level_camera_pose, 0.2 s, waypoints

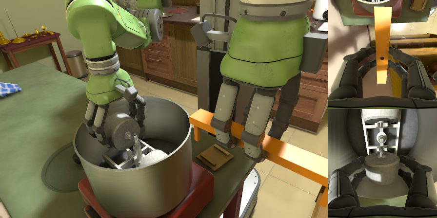R -132 314 413, 0 100 1, -72 0 -70, 72, tips 18 -45 147, 18 43 147, -18 43 146, -18 -45 146. L 96 198 222, 0 100 0, 71 0 70, 21, tips 18 18 146, 18 -19 146, -18 -19 146, -18 18 146. Base. Camera 535, -5 54 84, 100 10 0
R467579353500600501428500430072t500500500i500500500m500500500r500500500 L524549305500600500571500570021t500500500i500500500m500500500r500500500 B500500500

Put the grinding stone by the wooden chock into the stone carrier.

R467582353500600500428500430058t500533492i500450482m500449481r500554481 L524549306500600500571500570007t500475487i500538479m500538478r500463480
